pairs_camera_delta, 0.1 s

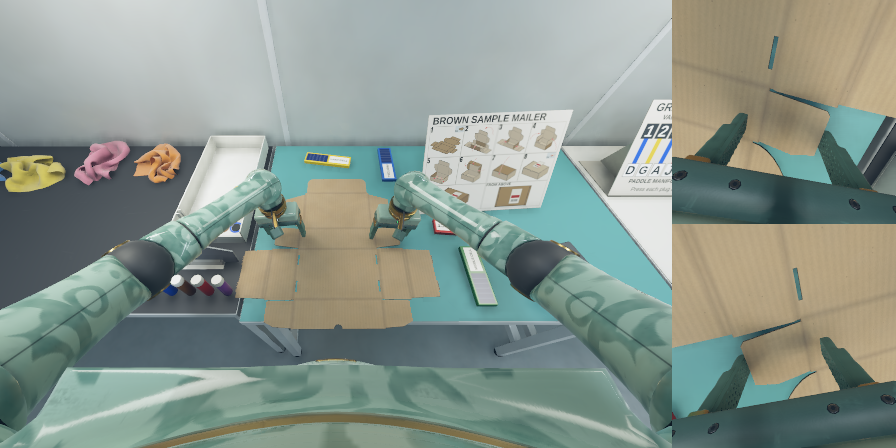R 152 35 755, -13 56 82, -99 -7 -11, 81. L -144 29 757, 13 56 82, -99 9 10, 81. Base. Head 0 55. Camera 667, 0 -57 -82

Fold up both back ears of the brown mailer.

R: position x=-8 y=-14 z=-21 rotation rx=+0.0 ry=-6.9 rz=+4.9 grip=-1 | L: position x=+9 y=-15 z=-21 rotation rx=-0.1 ry=+7.0 rz=-4.9 grip=-1 | base forward=+0 left=+0 turn_left=+0.0 | head pan=+0.1 tilt=+0.0
